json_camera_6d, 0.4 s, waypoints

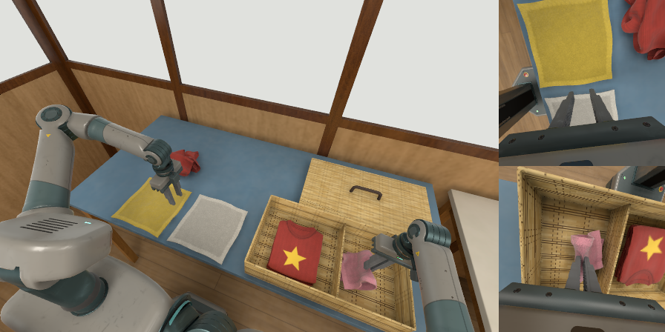R 409 341 768, -17 63 76, -91 -39 13, 7. L -308 132 941, -1 69 72, 38 -67 64, 38. Base. Camera 1658, 1 -69 -72
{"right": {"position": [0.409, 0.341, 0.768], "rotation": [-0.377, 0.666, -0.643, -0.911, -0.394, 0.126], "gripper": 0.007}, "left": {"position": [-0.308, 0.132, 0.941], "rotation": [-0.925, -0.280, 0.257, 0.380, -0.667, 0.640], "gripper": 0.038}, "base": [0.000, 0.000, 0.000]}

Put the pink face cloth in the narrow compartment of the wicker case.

{"right": {"position": [0.437, 0.371, 0.782], "rotation": [-0.377, 0.667, -0.642, -0.911, -0.392, 0.128], "gripper": 0.005}, "left": {"position": [-0.308, 0.132, 0.941], "rotation": [-0.925, -0.279, 0.259, 0.380, -0.667, 0.641], "gripper": 0.038}, "base": [0.000, 0.000, 0.000]}
